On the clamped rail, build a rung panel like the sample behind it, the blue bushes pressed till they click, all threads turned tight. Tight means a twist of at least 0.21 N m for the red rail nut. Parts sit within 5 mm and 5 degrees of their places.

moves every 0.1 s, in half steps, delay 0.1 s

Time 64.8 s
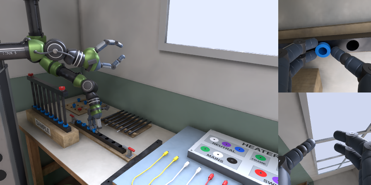C520 R483531451591475533476403491030t500476646i512523647m488523647e347522401 L446643492493600505560508420021t500519643i512481646m488480646e366547527

L500484500t500502501
L503480495498500496500i500498501m500499501
L506482487496500495500t500502502i500497501m500498501
L510488482494500491500
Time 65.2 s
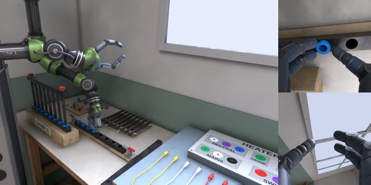C520 R483531451591475533476403491030t500476646i512523647m488523647e347522401 L446641492494600505560507420024t500521644i512480646m488479646e365547527

L511496481492500490500t500502501
L509504484m500499500
L504510491496502495500
L503514495
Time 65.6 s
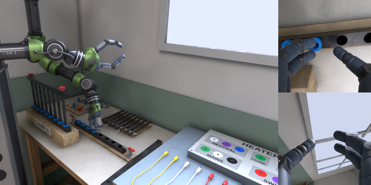C520 R483531451591475533476403491030t500476646i512523647m488523647e347522401 L448640488499600501560501420028t500523645i512478646m488478646e365547528

L501518498498500499500
L500520500
L499524502i500500501m500500501
L497524500
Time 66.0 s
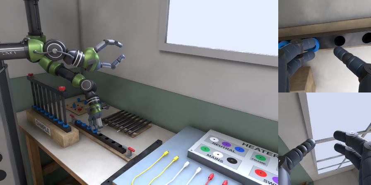C520 R482530451591475533476403491030t500476646i512523647m488523647e347522401 L449641488500600501560500420030t500524645i512477646m488477645e366547527

L498526499i500500502
Lm500500502
Lm500501503
Li500500503
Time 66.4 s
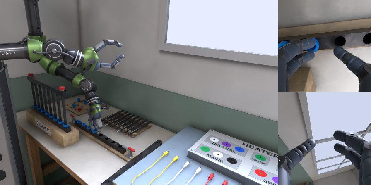C520 R482530451591474533476403491030t500476646i512523647m488523647e347522401 L449641488500600502560501420030t500524645i512476645m488476645e366547527

L497526500
Li500501503m500501503
L498524503
L499502509
L502476518498500499500m500501503
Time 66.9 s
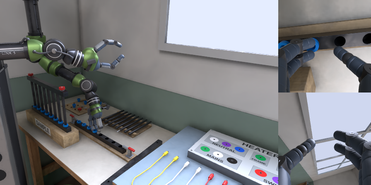C520 R482530450591474533476403491030t500476646i512523647m488523647e347522401 L449641488499600502560502420030t500524645i512477646m488477646e366547527

L509470553503498500500
L514472588506496502500i500499500m500499500
L510490615508494503500i500500498m500500498
L504500623509494504500
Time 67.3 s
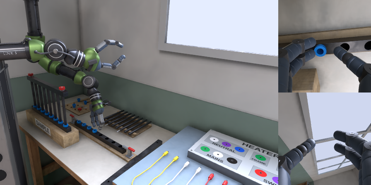C520 R483531450591475533476403491030t500476646i512523647m488523647e347522401 L450637496499600503561503421029t500524645i512477648m488477649e363547528

L497504625509496504500
L493504625511496505500i500499500
L484504623509496504500
L477504623508494506500
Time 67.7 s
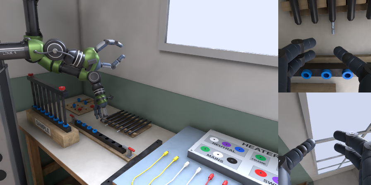C520 R483530451591475533476403491030t500476646i512523647m488523647e347522401 L450637518496600508563509423029t500524645i512478646m488477647e362547526

L468504622507494507500
L460502619505494506500
L452502618505496506500
L444502615504496505500
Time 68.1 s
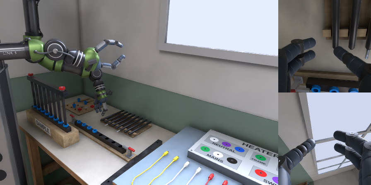C520 R483530451591475533476403491030t500476646i512523647m488523647e347522401 L445638540492599511566513426029t500524645i512477647m488477647e362547524

L436502609501496506500
L428502603499496504500
L419500597498494503500
L413500593498494503500
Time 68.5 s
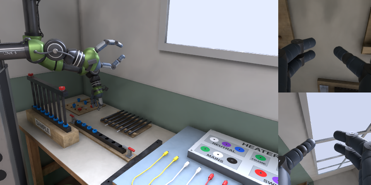C520 R483530451591475533476403491030t500476646i512523647m488523647e347522401 L434639560490599511567515428029t500524645i512477647m488477647e363547522

L406498585497494500500
L399498578496494499500
L391496568493494495500
L385496559492494494500
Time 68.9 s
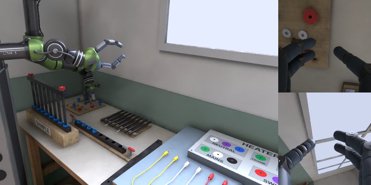C520 R483530451591475533476403491030t500476646i512523647m488523647e347522401 L418638576490599507570512430029t500524645i512477647m488477647e364547520

L382496546492492490500
L381498536494492488500
L406514522495494489500
L438530512497496493500
